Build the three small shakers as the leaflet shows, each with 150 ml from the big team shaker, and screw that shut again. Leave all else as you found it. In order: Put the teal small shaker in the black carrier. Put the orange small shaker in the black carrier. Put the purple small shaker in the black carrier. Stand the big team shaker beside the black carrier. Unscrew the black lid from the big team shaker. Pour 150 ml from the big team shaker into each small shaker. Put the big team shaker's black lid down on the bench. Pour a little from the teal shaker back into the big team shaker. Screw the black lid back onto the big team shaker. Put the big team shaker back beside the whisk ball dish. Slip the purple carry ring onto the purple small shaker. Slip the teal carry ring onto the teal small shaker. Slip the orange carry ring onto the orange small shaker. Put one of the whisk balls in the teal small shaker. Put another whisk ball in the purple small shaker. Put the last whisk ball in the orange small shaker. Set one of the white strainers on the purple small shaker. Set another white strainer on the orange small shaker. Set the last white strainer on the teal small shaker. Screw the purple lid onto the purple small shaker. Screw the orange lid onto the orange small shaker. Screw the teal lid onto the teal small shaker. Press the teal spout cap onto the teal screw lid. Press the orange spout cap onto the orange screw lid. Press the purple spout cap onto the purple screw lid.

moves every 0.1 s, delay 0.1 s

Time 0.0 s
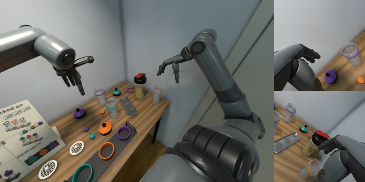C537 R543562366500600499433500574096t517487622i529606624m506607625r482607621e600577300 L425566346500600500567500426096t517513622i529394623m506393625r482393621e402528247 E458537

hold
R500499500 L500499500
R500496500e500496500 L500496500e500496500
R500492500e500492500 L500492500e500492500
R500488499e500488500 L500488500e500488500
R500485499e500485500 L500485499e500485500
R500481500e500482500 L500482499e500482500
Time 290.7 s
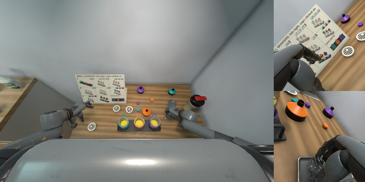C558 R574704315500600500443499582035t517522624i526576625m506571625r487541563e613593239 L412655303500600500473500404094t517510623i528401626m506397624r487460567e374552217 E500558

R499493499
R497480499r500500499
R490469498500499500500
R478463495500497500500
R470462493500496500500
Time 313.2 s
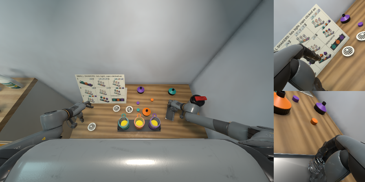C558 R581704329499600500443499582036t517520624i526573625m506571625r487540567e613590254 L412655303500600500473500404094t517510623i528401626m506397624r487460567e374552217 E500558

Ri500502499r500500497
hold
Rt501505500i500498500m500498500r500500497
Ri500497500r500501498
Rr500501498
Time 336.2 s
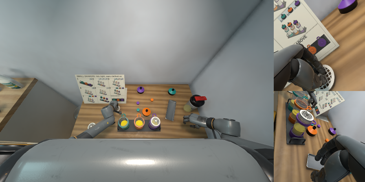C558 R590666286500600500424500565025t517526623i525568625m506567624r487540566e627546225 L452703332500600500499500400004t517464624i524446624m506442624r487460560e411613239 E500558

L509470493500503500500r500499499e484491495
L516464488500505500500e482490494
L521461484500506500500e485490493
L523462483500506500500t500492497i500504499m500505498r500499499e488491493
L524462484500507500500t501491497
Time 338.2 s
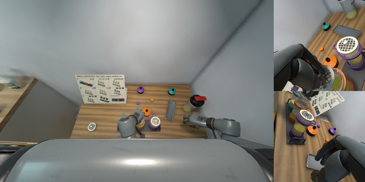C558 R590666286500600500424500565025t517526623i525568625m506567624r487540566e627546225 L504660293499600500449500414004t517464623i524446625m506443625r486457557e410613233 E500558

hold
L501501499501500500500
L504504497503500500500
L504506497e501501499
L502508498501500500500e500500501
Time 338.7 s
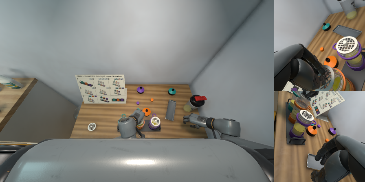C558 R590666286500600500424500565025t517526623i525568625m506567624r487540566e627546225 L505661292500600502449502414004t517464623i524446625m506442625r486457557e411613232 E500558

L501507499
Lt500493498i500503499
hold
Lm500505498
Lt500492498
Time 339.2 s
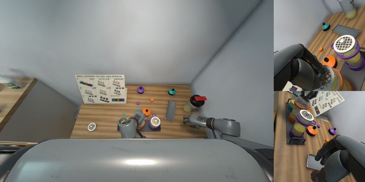C558 R590666286500600500424500565025t517526623i525568625m506567624r487540566e627546225 L506664292500600503449502414004t517464623i524446625m506442625r486457557e411613233 E500558

L499501500
L499504501
L499505501
L500505500t500491497i500504498m500506497
L500506500
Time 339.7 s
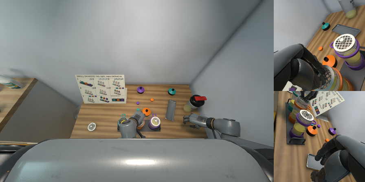C558 R590666286500600500424500565025t517526623i525568625m506567624r487540566e627546225 L505665292500600503449502414003t517464623i524446625m506442625r486457557e411613233 E500558

L500505500i500504499
L500503500
L500503500
L500504500
L500500500
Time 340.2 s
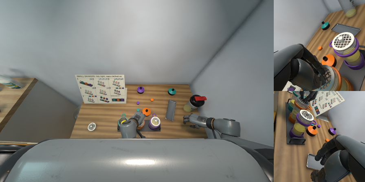C558 R590666286500600500424500565025t517526623i525568625m506567624r487540566e627546225 L505667292500600503449502414003t517464623i524446625m506443624r486457557e411613232 E500558

hold
hold
hold
hold
hold
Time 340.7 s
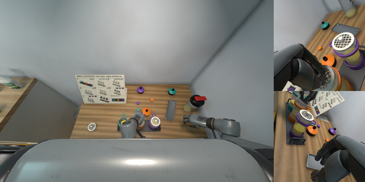C558 R590666286500600500424500565025t517526623i525568625m506567624r487540566e627546225 L505667292500600503449502414003t517464623i524446625m506443624r486457557e411613232 E500558

Lt500493498i500502499m500504498
Lt500498500i500501500m500501500
Lt500501500i500499500m500499500
Lt500501500i500499500m500499500
Lt500502500i500498500m500498500
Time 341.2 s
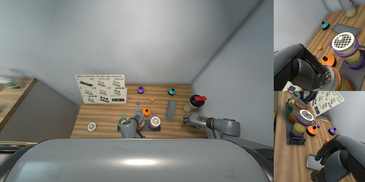C558 R590666286500600500424500565025t517526623i525568625m506567624r487540566e627546225 L506667292500600503449502414005t517465624i524446625m506442625r486457557e411613232 E500558

Lt500503500i500497500m500498500
Lt500507500i501491500m500494500r500501502
Lt500508500i501488500m500492500r500501505
Lt500505500r500502506
Lr500501506
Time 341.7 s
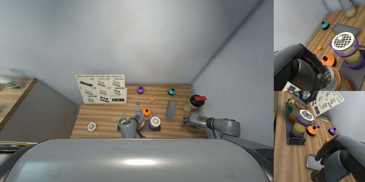C558 R590666286500600500424500565025t517526623i525568625m506567624r487540566e627546225 L505667292500600503449502414019t517472624i525437625m506435625r487458559e411613232 E500558

Lr500501505
hold
Lr500500502
hold
L500499500
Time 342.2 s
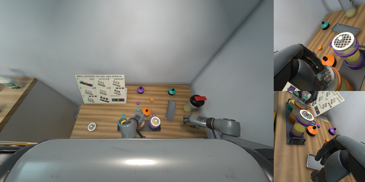C558 R590666286500600500424500565025t517526623i525568625m506567624r487540566e627546225 L505667292500600503449502414025t516474624i525432625m506432625r487460566e411613232 E500558

L500496500
L499492500
L499489500
L500488500
L500492500
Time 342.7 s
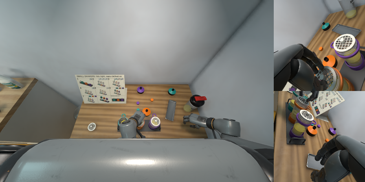C558 R590666286500600500424500565025t517526623i525568625m506567624r487540566e627546225 L505664292500600503449502414025t516474624i525432625m506432625r487460566e411613232 E500558

hold
hold
L498500500i500501500m500501500
L487500499500499500500t500499500
L473499499500498500500
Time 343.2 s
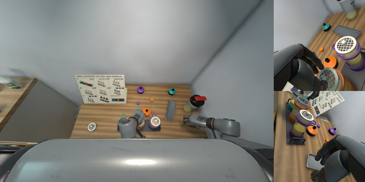C558 R590666286500600500424500565025t517526623i525568625m506567624r487540566e627546225 L505662292500600503449502414025t516474624i525432625m506432625r487460566e410613232 E500558

L460501499500497500500
L452503499500497500500e464472488
L450504499500496500500e464468488
L450505499499496500500
L451506499499496500500
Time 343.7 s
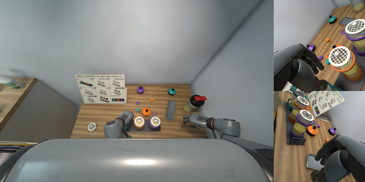C558 R590666286500600500424500565025t517526623i525568625m506567624r487540566e627546225 L484663292500600503454502411023t517473624i525433625m506433625r487460566e395601226 E500558

L451506500500496500500
L452508499500497500500
L452512499500497500500
L452517499500496500500e488474491
L454520499500496501500e493481491
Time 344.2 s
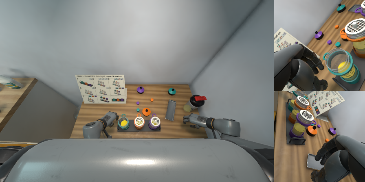C558 R590666286499600500424500565025t517526623i525568625m506567624r487540566e627546225 L457667291500600502460502408023t517473624i525433625m506433625r487460566e382582219 E500558

L455521499500497501500
L455522499499497500500
L456522499499497500500
L455522499500496500500
L455521499500496500500
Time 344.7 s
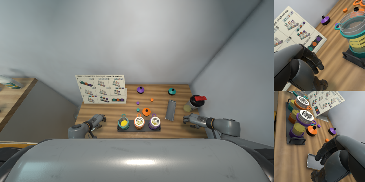C558 R590666286500600500424500565025t517526623i525568625m506567624r487540566e627546225 L432679291500600501466501406023t517473624i525433625m506433625r487460566e380575213 E500558

L455521499500497500500
L456522499500497500500
L458523499500497500500
L467521500500497501500
L479517500500498501500
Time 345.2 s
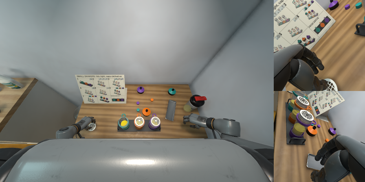C558 R590666286500600500424500565025t517526623i525568625m506567624r487540566e627546225 L407691291501600500471501404023t517473624i525433625m506433625r487460567e385580207 E500558

L490510500
hold
hold
hold
L502510499
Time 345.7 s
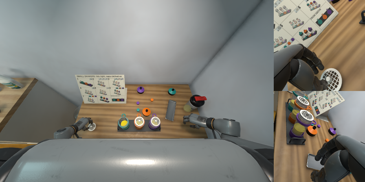C558 R590666286500600500424500565025t517526623i525568625m506567624r487540566e627546225 L402696291500600500473500404023t517473624i525433625m506433625r487460567e388584207 E500558

L503519498
L503516499
L501510499
L500507499
L500506500
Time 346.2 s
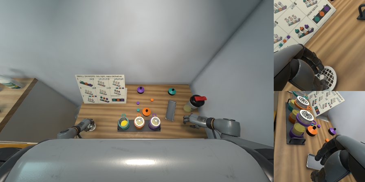C558 R590666286500600500424500565025t517526623i525568625m506567624r487540566e627546225 L403702290500600500473500404023t517473624i525433625m506433625r487460567e392590208 E500558

hold
L500501500
hold
hold
Lt500495500i499505500m500505500
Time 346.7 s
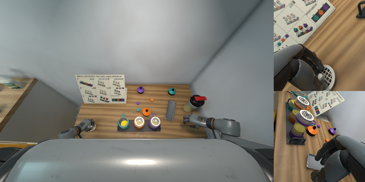C558 R590666286500600500424500565025t517526623i525568625m506567624r487540566e627546225 L403704290500600500473500404023t517473624i525433625m506433625r487460566e393591208 E500558

hold
Li499506500m500505500
Lt500496500i499506500m500505500
Lt500496500i499506500m500505500
Lt500496500i499506500m500505500
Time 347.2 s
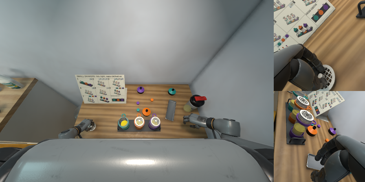C558 R590666286500600500424500565025t517526623i525568625m506567624r487540566e627546225 L403704290500600500473500404012t517468624i525440625m506439625r487460567e393591208 E500558

Lt500496500i499506500m500505500
Lt500498499i500502499m500501499
Lt501494498i500503498m500502498r500500499
Lt501489496i500504497m500504497r500500497
Lt501492498i500503499m500503499
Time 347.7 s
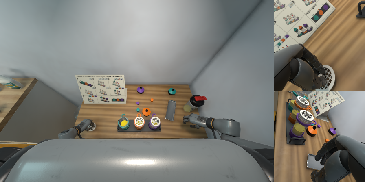C558 R590666286500600500424500565025t517526623i525568625m506567624r487540566e627546225 L403704290500600500473500404006t517466624i524445625m506443625r487460566e392591208 E500558

Lr500500497
L500500500t501494498m500503499r500500497
Lr500500497
hold
L503494500500501500500r500500497
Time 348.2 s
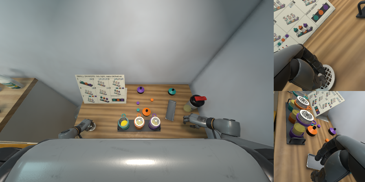C558 R590666286500600500424500565025t517526623i525568625m506567624r487540566e627546225 L403704290500600500473500404005t517464623i524444625m506442625r487460561e393591208 E500558

L508482500500502500500
L518474501500505500500
L529472502500509500500i500504498r500499498
L537471502500512500500t500493498m500504498
L540472502500513499500t500492498i500505498r500499499
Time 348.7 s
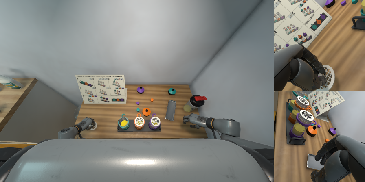C558 R590666286500600500424500565025t517526623i525568625m506567624r487540566e627546225 L410694290500600501466500406004t517464623i524444625m506443625r487459558e386583209 E500558

L540473503499513499500t501491498m500505498r500499499
L540473503499513500500r500499499
L540473502500513500500t501491497e483478535
L540473502500513499500
L540473502500512499500
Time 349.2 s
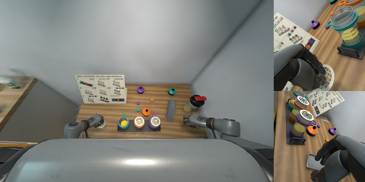C558 R590666286500600500424500565025t517526623i525568625m506567624r487540566e627546225 L433679291499600500444500417004t517464623i524444624m506443625r486458556e376570223 E500558

L540473502500512500500
L540474502500513500500
L541475503499513499500
L542479502499514499500
L545484502500515500500
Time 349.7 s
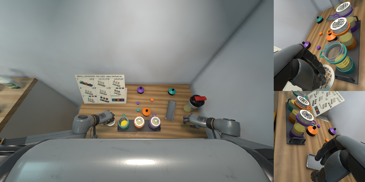C558 R590666286500600500424500565025t517526623i525568625m506567624r487540566e627546225 L455664292500600500426500433004t517464623i524444624m506443625r486458556e373565242 E500558

L541490502500513500500
L532497501499510500500
L520501501499506500500
L508500501500503499500
L501500500
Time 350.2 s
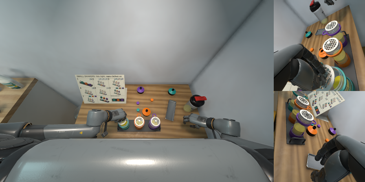C558 R590666286500600500424500565025t517526623i525568625m506567624r487540566e627546225 L474660293499600500413499450004t517464623i524444624m506443625r486458556e377572256 E500558

hold
hold
L501503498501500499500
L501506496502500499500
L501507496
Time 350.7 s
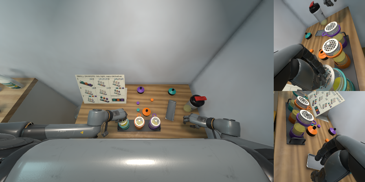C558 R590666286500600500424500565025t517526623i525568625m506567624r487540566e627546225 L474661293501600501413501451004t517464623i524444624m506443625r486458556e377572256 E500558

L500507498
L500505499
hold
hold
hold
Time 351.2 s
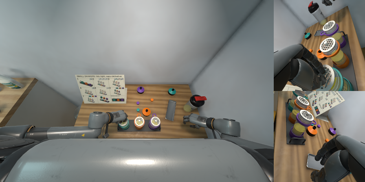C558 R590666286500600500424500565025t517526623i525568625m506567624r487540566e627546225 L475664292501600502413502451004t517464623i524444624m506443625r486458556e378575254 E500558

hold
L500502500
L500505501
L500506501
L500506500e501503501
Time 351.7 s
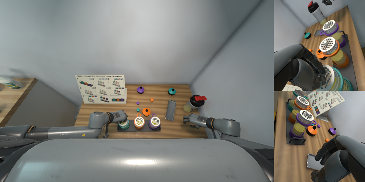C558 R590666286500600500424500565025t517526623i525568625m506567624r487540566e627546225 L475665292501600502413502451004t517464623i524444624m506443625r486458556e378575254 E500558

L500505500e501502501
L500504500501500500500e501502500
L500503500
L500503499
L499503500
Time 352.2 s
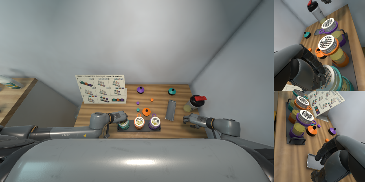C558 R590666286500600500424500565025t517526623i525568625m506567624r487540566e627546225 L475667292501600503413502451004t517464623i524445624m506443624r486458556e378577255 E500558

L500500500
hold
L500500500
hold
hold
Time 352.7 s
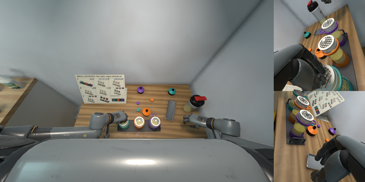C558 R590666286500600500424500565025t517526623i525568625m506567624r487540566e627546225 L475667292501600503413502451004t517464623i524445624m506443624r486458556e378577254 E500558

hold
Lt500495498i500503499m500503498
L499500500t500499500i500501500m500501500
Lt500501500i500499500m500499500
Lt500501500i500498500m500498500
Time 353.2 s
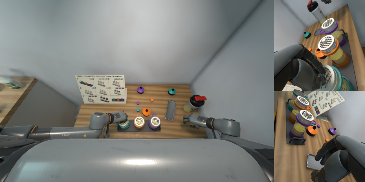C558 R590666286500600500424500565025t517526623i525568625m506567624r487540566e627546225 L475667292501600503413502451005t517465623i524444624m506443624r486458556e378577254 E500558

Lt500502500i500498500m500498500
Lt500502500i500497500m500497500
Lt500507500i501491500m500492500r500501503
Lt500507500i501490500m500492500r500501505
Lr500501505
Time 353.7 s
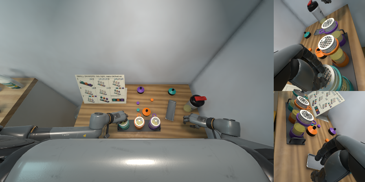C558 R590666286500600500424500565025t517526623i525568625m506567624r487540566e627546225 L474667292501600503413502451013t517469623i525440625m506438624r487458557e378577254 E500558

Lr500501506
Lr500501505
Lr500501504
L500499500
L500496500r500500501
